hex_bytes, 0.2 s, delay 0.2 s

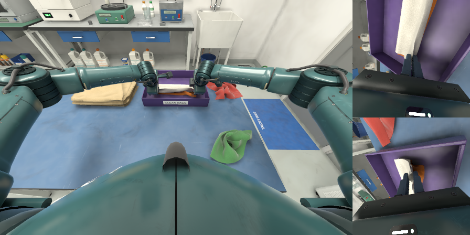R 106 414 533, -3 83 56, 2 56 -83, 13. L -107 414 532, 4 82 57, 1 57 -82, 4. Base. Head 0 52. Camera 469, 0 78 62, 100 0 0

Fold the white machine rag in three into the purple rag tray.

8007FF8007E3801802CB58007FF8007EF7FF800D15800800800800800
